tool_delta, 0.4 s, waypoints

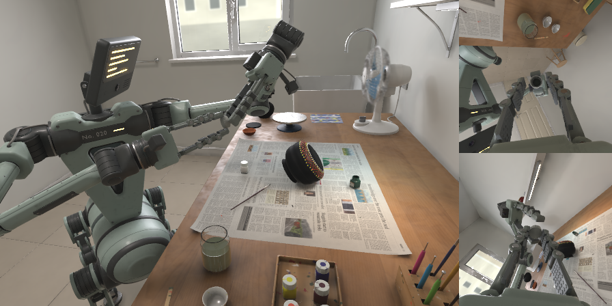R -41 203 610, 90 -17 40, 27 94 -21, 26. L -5 192 628, -60 67 -45, 34 -29 -89, 46. Camera 1283, -3 41 91, 100 6 0

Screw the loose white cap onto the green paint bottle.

R500511493495497490490 L521501472505513497500
